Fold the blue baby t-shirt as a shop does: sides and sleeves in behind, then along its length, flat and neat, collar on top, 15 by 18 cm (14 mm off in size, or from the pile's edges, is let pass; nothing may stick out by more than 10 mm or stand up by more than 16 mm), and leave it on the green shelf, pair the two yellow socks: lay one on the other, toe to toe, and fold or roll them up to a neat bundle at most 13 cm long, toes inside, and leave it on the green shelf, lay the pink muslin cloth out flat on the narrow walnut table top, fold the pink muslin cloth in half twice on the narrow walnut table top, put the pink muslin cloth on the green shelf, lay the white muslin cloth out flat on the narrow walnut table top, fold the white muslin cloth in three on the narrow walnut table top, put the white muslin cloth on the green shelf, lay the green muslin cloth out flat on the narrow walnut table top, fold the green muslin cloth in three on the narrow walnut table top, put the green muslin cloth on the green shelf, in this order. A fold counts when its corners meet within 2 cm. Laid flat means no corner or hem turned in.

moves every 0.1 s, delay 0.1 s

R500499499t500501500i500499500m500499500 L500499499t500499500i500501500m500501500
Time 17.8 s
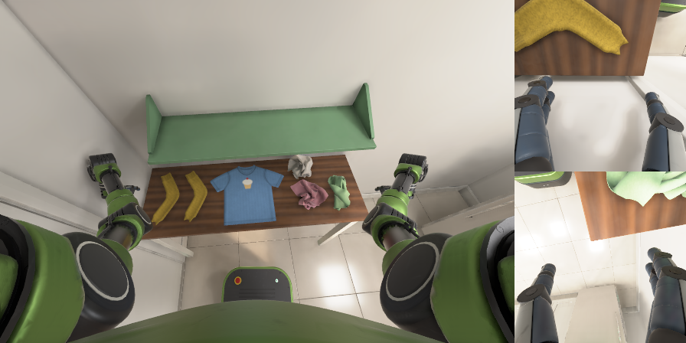C558 R650707336500600500499500600126t500425646i512573647m488573647e596635289 L354707333500600500501500400126t500575645i512426647m488426647e410635287

R499499499501499500500t500509500i500491500m500491500 L501499499501501500500t500491500i500509500m500509500
R498498499502498500500t500512500i500488500m500488500 L502498498502501500500t500488500i500512500m500512500
R495497498504497500500t500511500i500489500m500489500 L505497498504503501500t500489500i500511500m500511500
R493495499506495500500t500510499i500490499m500490499 L508495498506505501500t500489500i500511500m500511500
R489494498508493500500t500511500i500489500m500489500 L512494497508507501500t500489500i500511500m500511500
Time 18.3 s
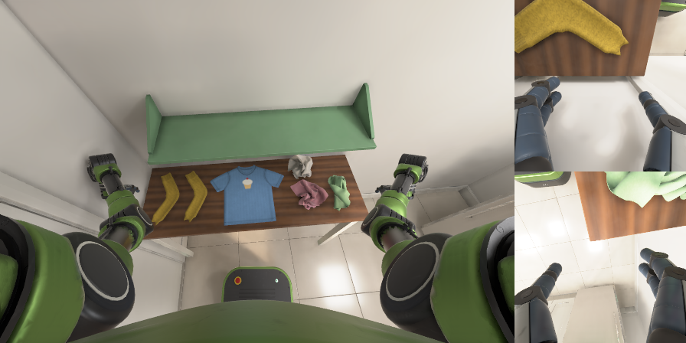C558 R650707336500600502497498600107t500437646i512561647m488561647e594637286 L355707333500600502499502400108t500563646i512438647m488438647e412638284

R486493498511491500500t500511500i500489500m500489500 L515492497510509502500t500489500i500511500m500511500
R482491498512488500500t500512500i500488500m500488500 L519491496512511502500t500489500i500511500m500511500
R479489498513486500500t500511500i500489500m500489500 L521490495513513503500t500489500i500511500m500511500
R476488498510483499500t500511500i500489500m500489500 L523488495510515502500t500489500i500511500m500511500
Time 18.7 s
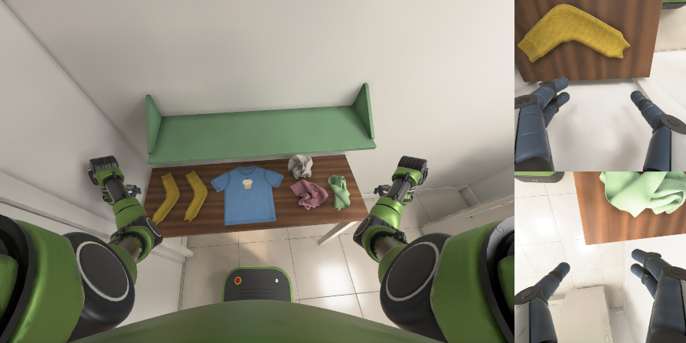C558 R645705336499599514487486598081t500450646i512548647m488548647e587644278 L359704333498599513489513401082t500550646i512451647m488451647e420645276

R474488498506481498500t500511500i500488500m500488500 L524487494506518503500t500489500i500512500m500512500
R473487498502479497500t500512500i500488500m500488500 L524487494502519503500t500489500i500512500m500512500
R472487498500478496500t500512500i500488500m500488500 L524488494500520503500t500488500i500512500m500512500
R472487498500477496500i500493500m500493500 L524488493499520503500t500488500i500512500m500512500
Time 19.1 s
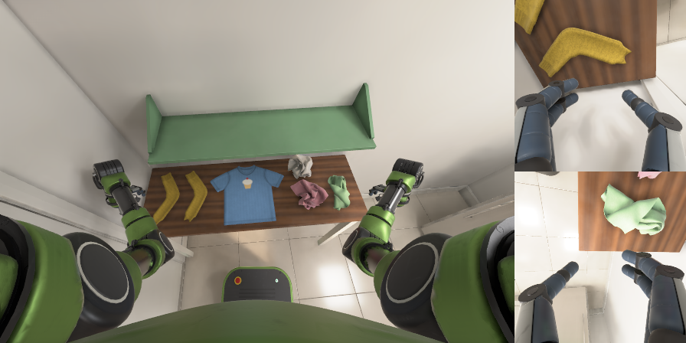C558 R637701336498598520466481592054t500464646i512535647m488535647e579648272 L367701332498598520470519407056t500537646i512464647m488464647e428649269

R471488497500477496500t500507499i500494499m500494499 L524488492498520503500t500495499i500504499m500504499
R471487497500478496500t500504500i500496500m500496500 L524487490498520503500t500487497i500510498m500510498
R470487496499478496500t500507498i500494499m500494499 L524487490498520503500t500496499i500503499m500503499
R470487497499478496500t500514496i500489498m500489498 L524487489499520503500t500490498i500508499m500508499
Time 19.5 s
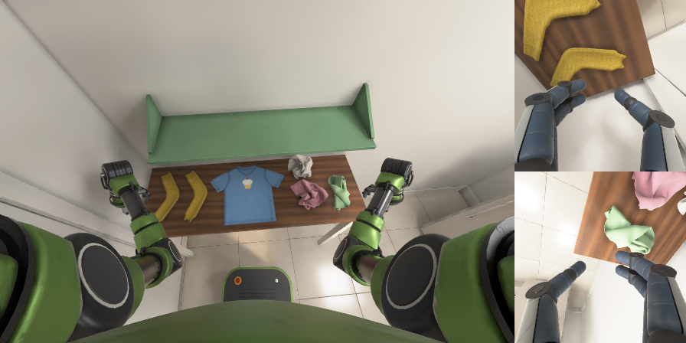C558 R628697335497598519444483581039t500472645i512528647m488528647e572651266 L375697329499598519449516415034t500525644i512474646m488474646e434652263

R469487496499477496500t500503499i500498499m500498499 L524487489499520503500t500503501i500499501m500499501
R469487497499477497500t500497502i500501501m500501501 L523487489499520504500
R469487496499477497500 L524487489499520503500
R469487496499478497500t500495501 L524487488499521503500
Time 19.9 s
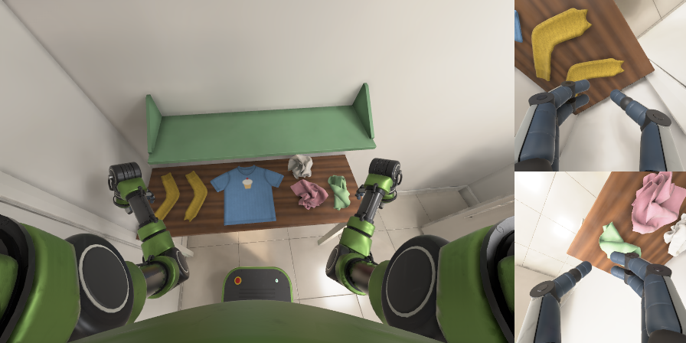C558 R618693335497599517425487564031t500476645i512524646m488524646e566653261 L382693327500598517431513428033t500525645i512475646m488475646e440654257

R468487496500478496500t500498500i500501500m500501500 L524487488499520503500
R468487496500478496500 L524487488499520503500
R467487496500478496500 L525487489499520503500
R467487496499477497500 L525487489498520503500
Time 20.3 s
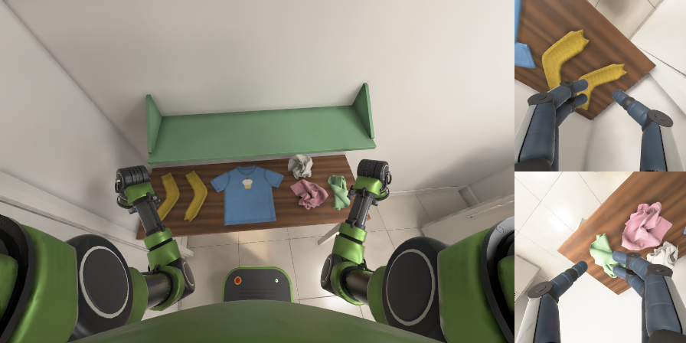C558 R608689334497599516411491544035t500473645i512525647m488525647e562654254 L390689323500599516417509445035t500526645i512475647m488475647e445655250

R467487497499477497500 L525486490498521504500
R467487497499477497500 L525486491499520504500
R467486497500478496500 L526487492499520503500
R467486497500478496500 L527487492499520503500
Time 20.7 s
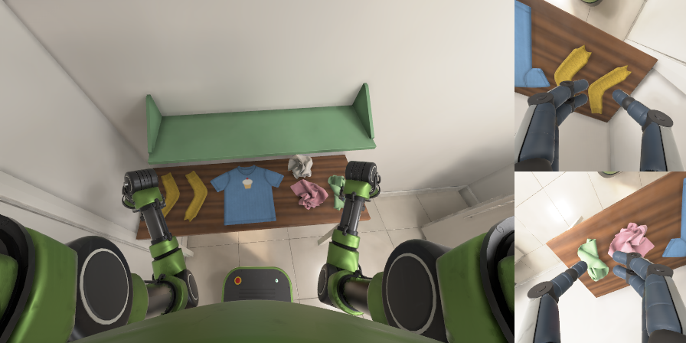C559 R595685330498599514403495522035t500473645i512526647m488526647e555655247 L395685321499599514406504466035t500526645i512475647m488475647e444655242

R467486497500478496500 L527486493499520503500
R467487498499477497500 L527486494499520503500
R467487498499477497500 L527487496499520503500
R467487499499477497500 L527487498499521502500
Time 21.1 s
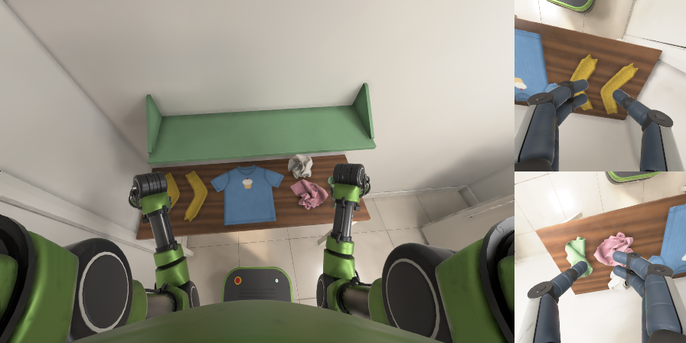C559 R583680330499599512400500494035t500473645i512526647m488526647e554655242 L404680319499599513400500490035t500526645i512475647m488475647e446655236

R466486499499478498500 L528487498498522502500
R466486499499478498500 L529486499498522501500
R466487499499477499500 L529486499498523501500
R466487499499477499500 L530486500498523501500
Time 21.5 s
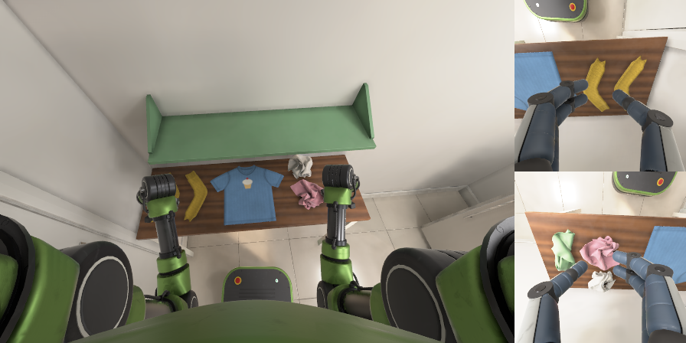C559 R572676330499599511405502470035t500473645i512526647m488526647e554655239 L414676319500599511401498515035t500526645i512475647m488475647e446654232

R466486499499477499500 L530486500499523501500
R466486499498477499500 L531486501499522501500
R466486499498477499500 L531487501499522501500
R466486499498477499500 L531486501498523501500
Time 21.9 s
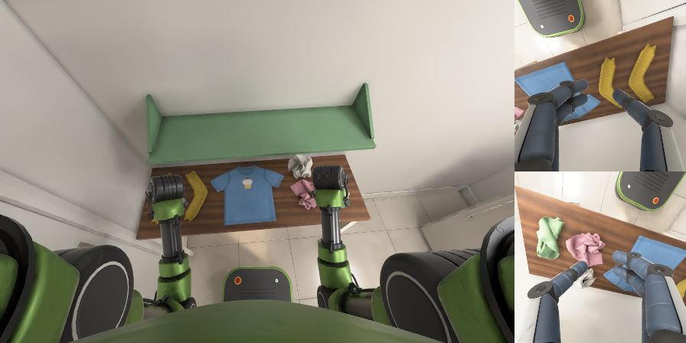C559 R562672330498600509414503450035t500473645i512526647m488526647e554655239 L422672319500600509407497536035t500526645i512475647m488475647e445654230

R465486499499478499500 L531486502498523501500
R465486499499478499500 L532486502498523500500
R465486499499477499500 L533486503498523500500
R465486499498477499500 L533486503498523501500
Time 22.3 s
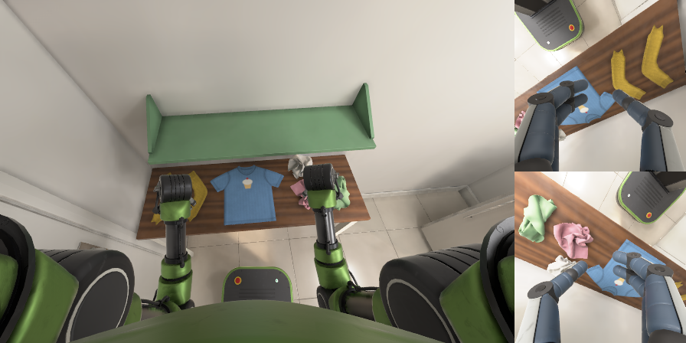C559 R551668330498600507429503430035t500473645i512526647m488526647e555655240 L432668320501600507419497558035t500526645i512475647m488475647e443654231

R464486499498477499500 L533486503498523501500
R464486499498477499500 L533486504498522501500
R464486499498477499500 L534486504498522500500
R464485499498477499500 L535485505498522500500
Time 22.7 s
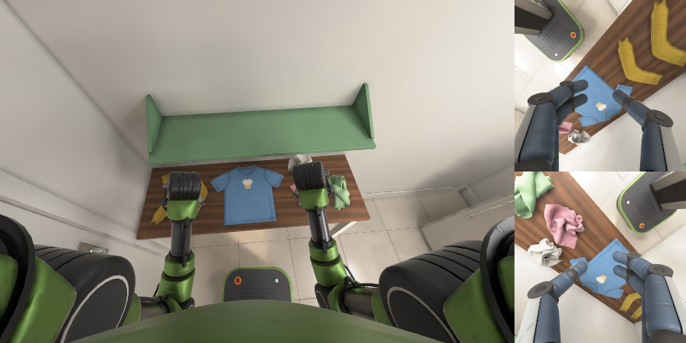C559 R540664330498600504449503414035t500473645i512526647m488526647e554655244 L443664321501600504435497576035t500526645i512475647m488475647e442655234

R463485499498478499500 L535485506499523500500
R465486499499479499500 L534486506499522501500
R467487499499480499500 L532487506499521501500
R471489499499482499500 L528489505498518501500
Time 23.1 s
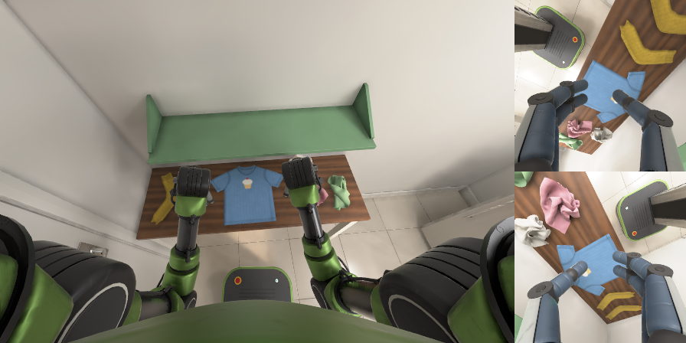C559 R527659330500600502473502404035t500473645i512526647m488526647e551655249 L455659324500600502459498591035t500526645i512475647m488475647e443655240

R475490499499484500500 L524490504498515500500
R481492499499488500500 L519492503499512500500
R486494499499491500500 L514494502499509500500
R491496498 L509496501
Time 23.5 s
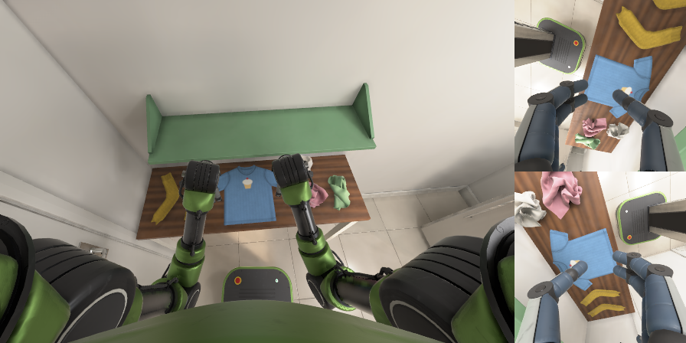C559 R521657330500600501487501401035t500473645i512526647m488526647e549654252 L461656325500600500471500596035t500526645i512475647m488475647e444655245

hold
hold
hold
hold
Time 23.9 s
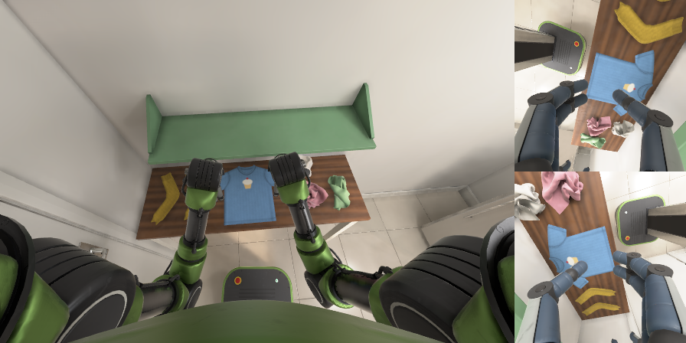C558 R522656331500600500491500400035t500473645i512526647m488526647e553654255 L466655326500600500473500596035t500526645i512475647m488475647e449655247

hold
hold
L500499498
hold
R501499498
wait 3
R500500499
R500502499 L500502499
R500507499e500507500 L500507499e500507499
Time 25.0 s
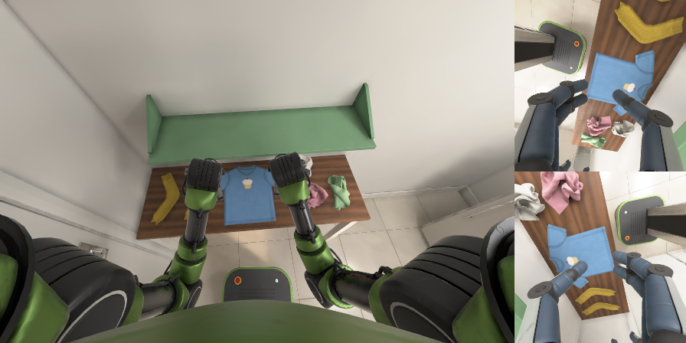C559 R519656330500600500490500400035t500473645i512526647m488526647e549654253 L462656325500600500475500597035t500526645i512475647m488475647e445655246

R500513499e500514501 L500513499e500514500
R500519499e499521501 L500519499e500521501
R500524499e500525500 L500524499e500525500
R500530499e501527498 L500530499e499527497
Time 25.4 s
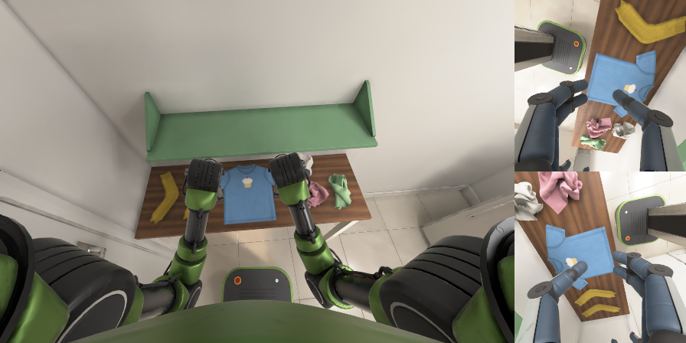C559 R524663328500600500490500401035t500473645i512526647m488526647e554661251 L467663323500600500475500597035t500526645i512475647m488475647e449662244

R500532499e502528497 L501532499e498528496
R500531499e501528498 L501531498e499528497
R500528499e500528499 L500529498e499528498
R500528499e500528500 L500528499e500528499
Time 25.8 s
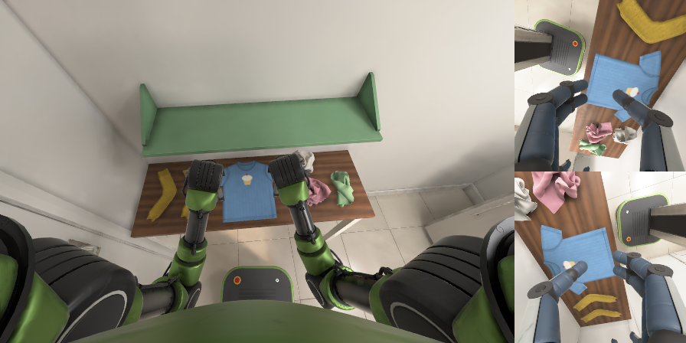C558 R519658333500600500490500400035t500473645i512526647m488526647e549655255 L462658328500600500475500597035t500526645i512475647m488475647e444656248

R500528499e500528500 L500528499e500528499
R500527499e500528500 L500527499e500528500
R500528499e500528500 L500527499e500528499
R500527498e500528500 L500527499e500528500
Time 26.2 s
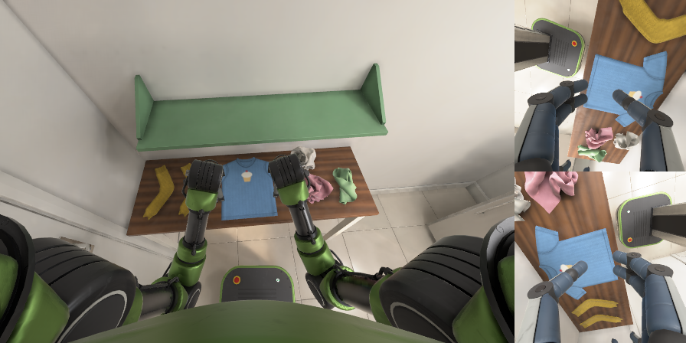C558 R519662333500600500491500400035t500473645i512526647m488526647e550657255 L462661328500600500474500597035t500526645i512475647m488475647e444658247

R501526498e500528501 L500526499e500528501
R501527499e500528500 L500527499e500528500
R500527499e500528500 L500527499e500528500
R500527499e500528501 L500526499e500528500
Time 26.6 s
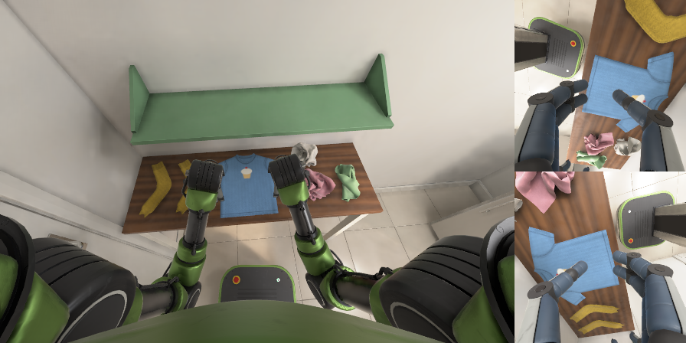C558 R518663329500600500490500400035t500473645i512526647m488526647e549659251 L461662325500600500474500597035t500526645i512475647m488475647e443660244

R500527499e500528500 L500527499e500528500
R500526499e500528501 L500526499e500528501
R500526499e500528501 L501527499e500528500
R500527499e500528501 L501527499e500528500
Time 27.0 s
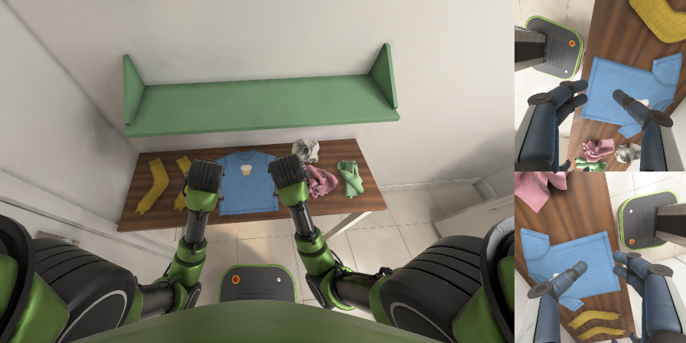C559 R525661327500600500490500400035t500473645i512526647m488526647e555658250 L468660323500600500474500597035t500526645i512475647m488475647e450658242

R500527499e500528501 L501527499e500528500
R500527499e500528500 L500527499e500528500
R500527499e500528500 L500527499e500528500
R500527499e500528500 L500527499e500528500
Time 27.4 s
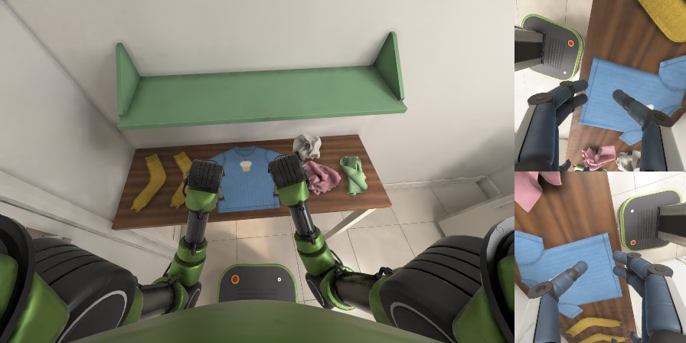C558 R523657332500600500491500400035t500473645i512526647m488526647e554654255 L467657327500600500474500597035t500526645i512475647m488475647e449654246

R500527499e500528500 L500527499e500528500
R500526499e500528501 L500526499e500528500
R500523499e499527503 L500523499e501528502
R500518499e498525505 L500518499e502526505
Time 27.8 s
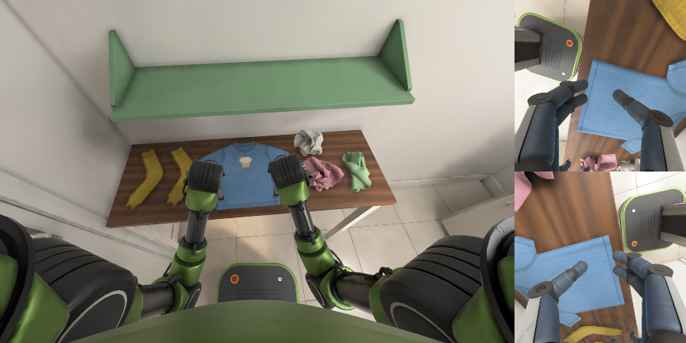C559 R521659326500600500491500400035t500473645i512526647m488526647e551657248 L464659321500600500474500597035t500526645i512475647m488475647e446657240

R500513499e498519504 L500513499e501519504
hold
hold
hold
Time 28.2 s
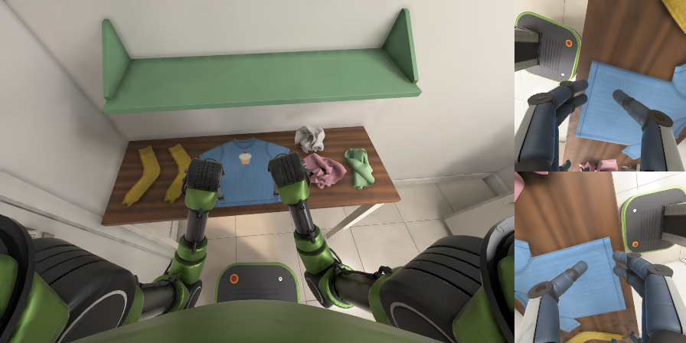C558 R519657333500600500490500400035t500473645i512526647m488526647e548655256 L462657328500600500475500597035t500526645i512475647m488475647e444656249

hold
R500501499 L500501499
R500503499 L500502499
R500505499500499500500 L499505499
R500507498 L499507499500501500500
R500510498 L499510498
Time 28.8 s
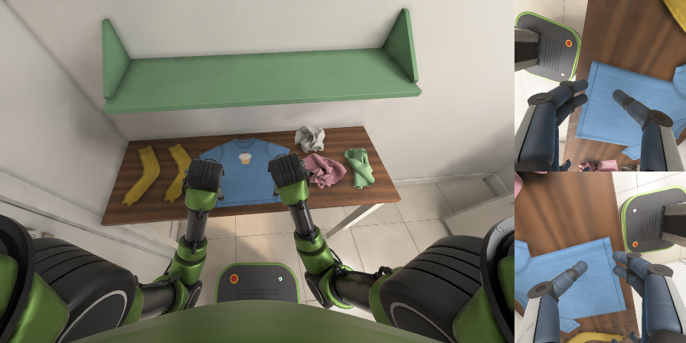C558 R519658333500600500491500400035t500473645i512526647m488526647e549655255 L462657328500600500475500597035t500526645i512475647m488475647e444656248

R499513498 L499513497
R499516498500499500500 L498516497501501500500
R499517498 L498517497
R499518497 L498518498
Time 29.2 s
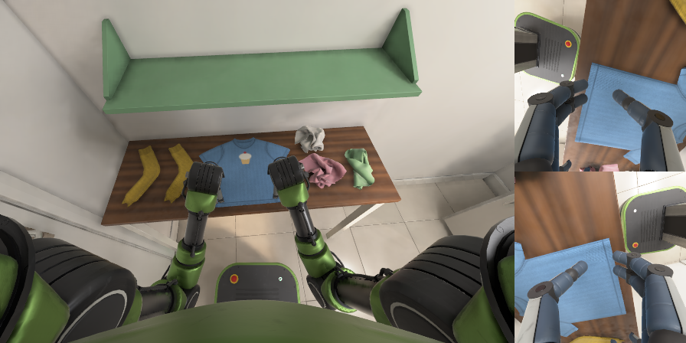C558 R518662332500600500491500400035t500473645i512526647m488526647e550656252 L461662328500600500476500597035t500526645i512475647m488475647e442656244

R499519497500499500500 L499519498500501500500
R499519498 L499519498
R499519499 L499519498500501500500
R500519499501499500500 L499519498500501500500
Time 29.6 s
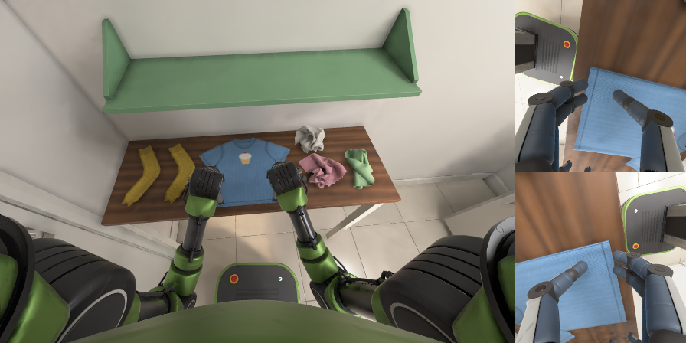C558 R518668332500600500492500400035t500473645i512526647m488526647e552656249 L461668328500600500477500597035t500526645i512475647m488475647e441656240

R500519498 L499519498
R500517499501499501500 L499518499500501500500
R500516499500499501500 L500516499
R500514499 L500513499
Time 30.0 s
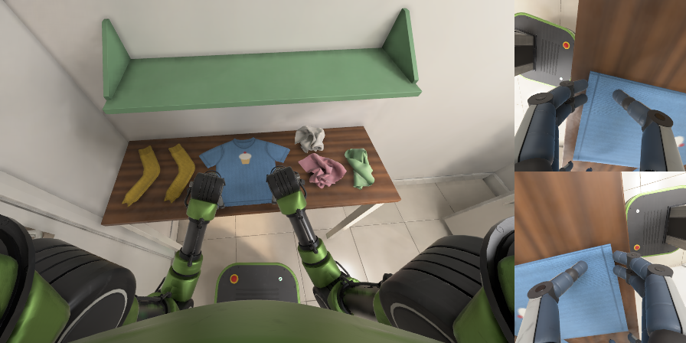C558 R518674332500600500493500400035t500473645i512526647m488526647e554656246 L460674327500600500478500597035t500526645i512475647m488475647e440655236

R500511499 L500511499
R500508499 L500508499
R500506499 L500506499
hold
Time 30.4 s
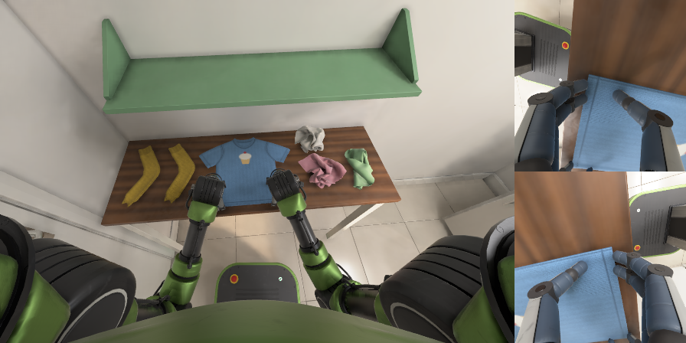C558 R518677332500600500494500400035t500473645i512526647m488526647e554656245 L460677327500600500478500598035t500526645i512475647m488475647e439655235

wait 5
R500501499 L500501500t500501501m500499500
R500502500 L500502500
R500503500 L500503500
R500504500 L500504500
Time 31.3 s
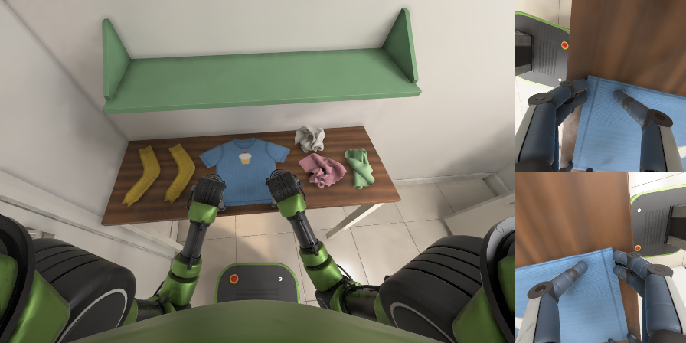C558 R518678332500600500494500400035t500473645i512526647m488526646e554656245 L460678328500600500478500598035t500526645i512475647m488474647e439655235

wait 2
Rt500499501 Lt500502500
Lt500503500
Rm500501501
Lt500503501
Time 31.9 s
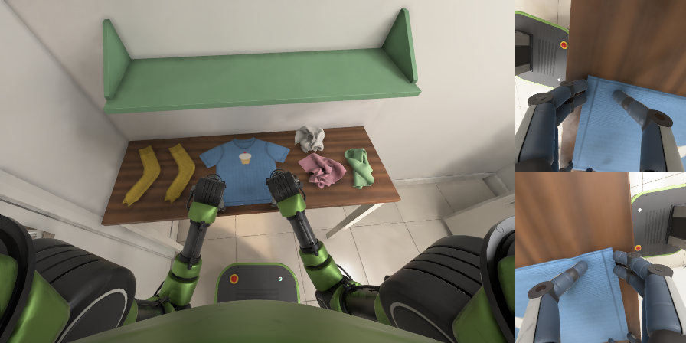C558 R518678333499600501494501400035t500474646i512526647m488526647e554656245 L460678328500600501478499597035t500526645i512474647m488474647e439655235

hold
Rm500500501
Rt500498501 Li500499500
Lt500503502m500500501
Lt500504502
Rt500502500i500498500m500497500 Lt500500501i500502500m500502500
R501503501t500505500i500495500m500494500 L500503501t500495500i500505500m500505500
R501502502 L500502502m500506500
R501502503t500505500i500495500m500494500 L500502503t500495500i500505500
R500502503t500505500i500495500m500494500 L499502503t500495500i500505500m500505500
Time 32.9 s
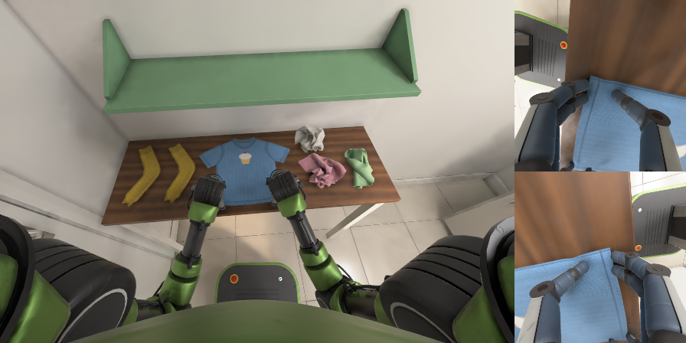C558 R518678333499600501494501400026t500477645i512521647m488521647e554656245 L460678329500600501478499597027t500522645i512479647m488479647e439655236

R500502503t500505500i500495500m500495500 L499502503t500495500i500505500m500505500
R500502503t500505500i500495500m500495500 L499502503t500495500i500505500m500505500
R501502503t500505500i500495500m500495500 L499502503t500495500i500505500m500505500
R501502503t500505500i500495500m500495500 Lt500496500i500505500m500505500
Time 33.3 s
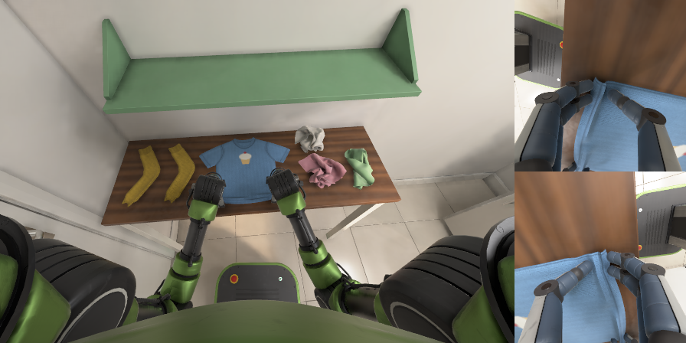C558 R518678334500600501494501400016t500483645i512516647m488515647e554656246 L460678330500600500478499598016t500517645i512484647m488484647e440655237

R501502503t500505500i500495500m500495500 L500502502t500496500i500505500m500505500
R501502503t500504500i500495500m500495500 L500502502t500496500i500505500m500505500
R501502503t500504500i500495500m500494500 L499502503t500496500i500505500m500505500
R501502503t500504500i500495500m500494500 L499502503t500496501i500505500m500505500
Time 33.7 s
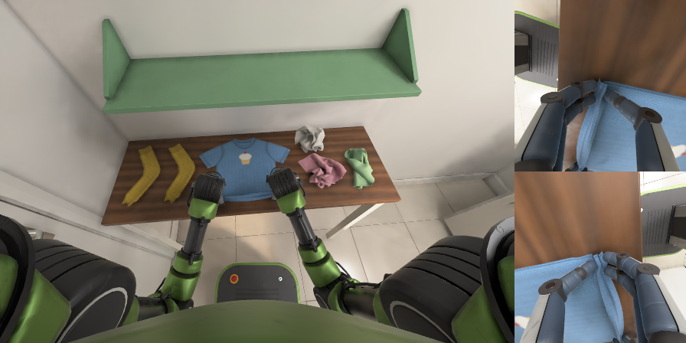C558 R518678335500600501494500400007t500487645i512511647m488511647e553656247 L460678331500600500478500598007t500513645i512488647m488488647e440655237

Rt500504501i500495500m500494500 Lt500496501i500506500m500505500
Rt500504501i500494500m500494500 Lt500496501i500506500m500506500
Rt500505500i500494499m500493499 Lt500495500i500506499m500506499
Rt500500499i500493499m500492499 Lt500500499i500508499m500507500
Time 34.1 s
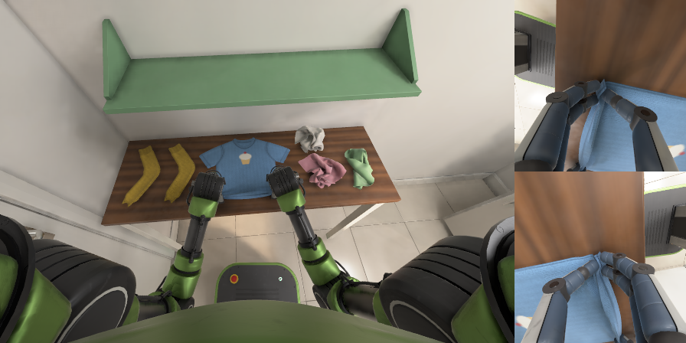C558 R518678336499600500494500400001t500490646i512508648m488507648e553656248 L460678332500600500478500598000t500509646i512492648m488492648e440656238

Rt500505498i500495498m500494498 Lt500498499i500506498m500505499
Rt500514493i500488494m500488494 Lt500490496i500509496m500508496
Rt500523489i500483491m500483491 Lt500481491i500515492m500513492
Rt500526486i500480489m500480489 Lt500474486i500520489m500519489
Ri500481490
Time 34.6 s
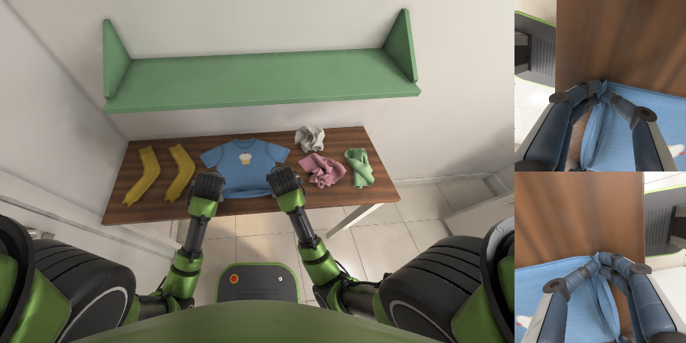C558 R518678336499600500494500400000t500491645i512505647m488504647e553656248 L460678332500600500478500598000t500509646i512494648m488495647e440656238

Rt500524487
Lt500476487
hold
R501501499 L500501498
R501499498499500499500 L500498498
R501494496 L500494496499500500500
R501489494498500499500 L500489494498500500500
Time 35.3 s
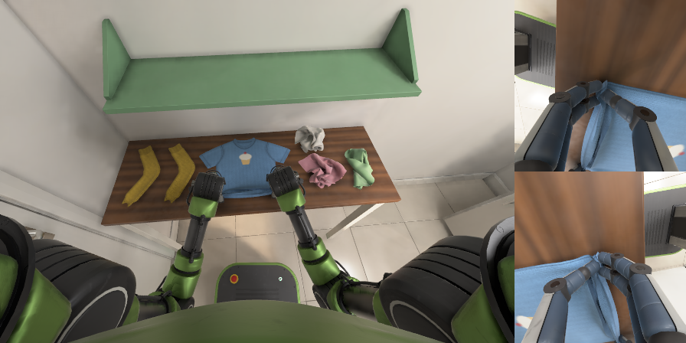C558 R518678336500600500494500400000t500491645i512505647m488504647e553656248 L460677331500600500478500598000t500508645i512494647m488495647e440656238

R502485492497500500500m500482490 L500485491497500500500
R502484489496500500500 L500484488496500500500
R503486485496500500500 L500486484495500499500
R503489481495500499500 L500489480495500499500
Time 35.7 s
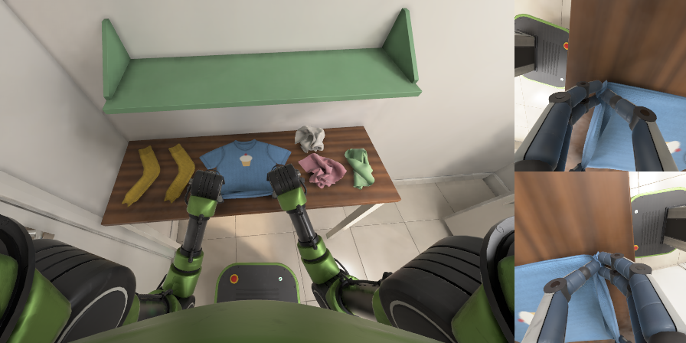C558 R519673332500600496494496400000t500491645i512506647m488503647e552656249 L460672327500600495478505597000t500508645i512494647m488495647e441656239

R503492476494500499500 L501491477494500499500
R503493473493500499500 L501493473494500500500
R503494471493500499500 L502494471493500500500
R503495469493500499500 L502495469493500500500
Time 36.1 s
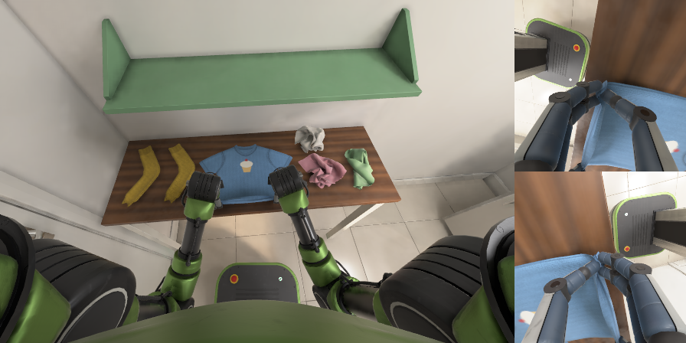C558 R519670324501599489494489401000t500491645i512506647m488503647e553656247 L460670319501599489478511597000t500508645i512494647m488495647e440655237

R503496466493500499500 L502496466493500499500
R504497464493500500500 L503497463493500499500
R504497463494500500500 L503497462494500499500
R504498462494500499500 L503498463494500500500
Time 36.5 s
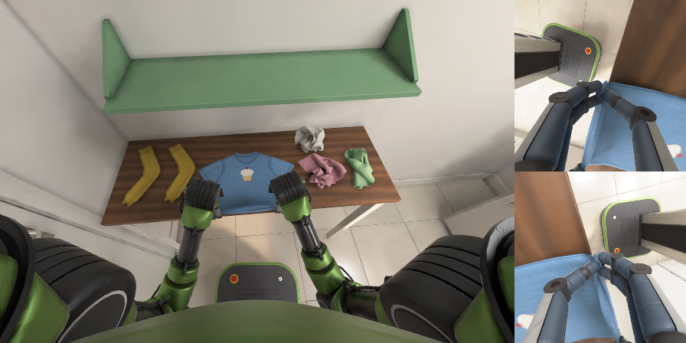C558 R520670314501598483494483402000t500492645i512506647m488503647e556656242 L461669309502598483478517596000t500508645i512494647m488495647e437655232

R503498466495500499500 L502499466495500500500
R503499470495500499500 L502499470495500500500
R502500476 L502499476
R502500481497500500500 L502499482497500500500
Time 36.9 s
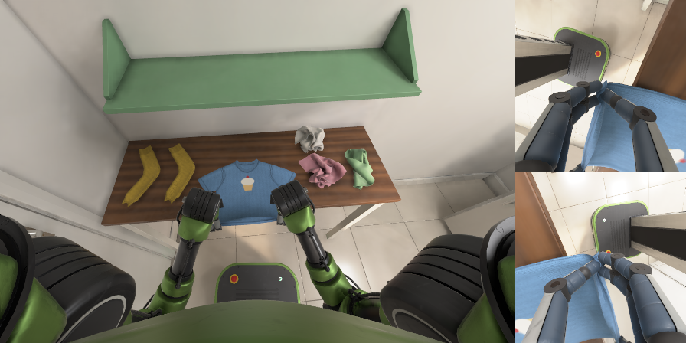C558 R521669304502597478494478403000t500492645i512506647m488503647e559655238 L462669299502598478478522595000t500508645i512494647m488495647e434653226

R501500488 L501500488
L500500493
hold
hold
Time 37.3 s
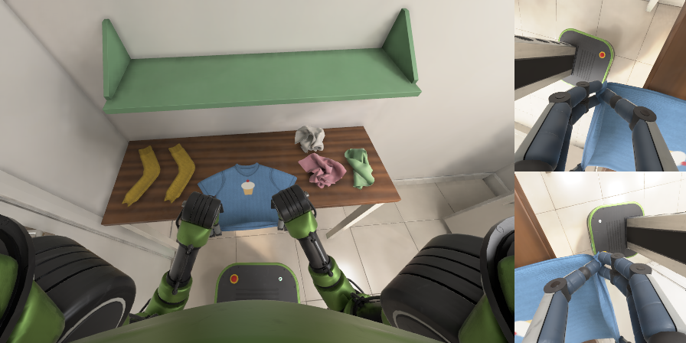C558 R521669301502597476494476403000t500492645i512506647m488503647e561655236 L462669296502597476478523595000t500508645i512494647m488495647e432653225

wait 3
R500497499 L500498499
R500494499e500494500 L500494499e500494500
R500488499e500488500 L500488499e500488500
R501483499e501482499 L500482500e500482499
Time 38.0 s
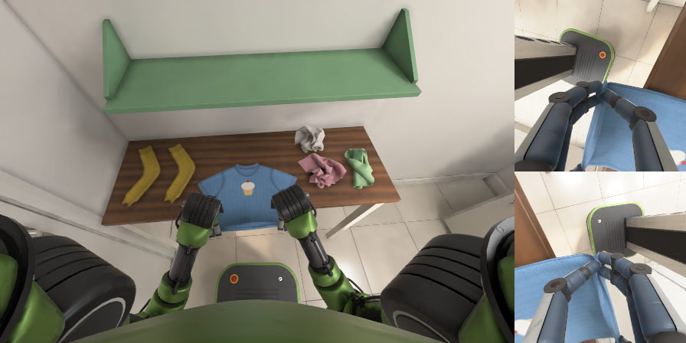C558 R521668301502597476494476403000t500492645i512506647m488503647e560654236 L462668296502597476478523595000t500508645i512494647m488495647e433652225

R501478499e501477499 L500478499e500477500
R501473499e500474500 L500473499e501475501
R500468499e498473503 L500468499e502473503
R500466499e498473504 L500466500e502473504
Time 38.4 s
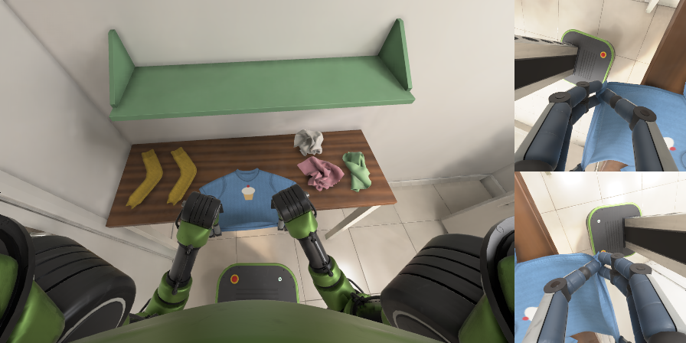C559 R524665294502597476495476403000t500492645i512506647m488503647e563652230 L464665289502597476477523595000t500508645i512494647m488495647e436650217

R500468500e498472503 L500468500e502473503
R501470499e499472501 L500470499e501472501
R501472499e500472500 L500471499e500472500
R501471499e500472500 L500471499e500472500
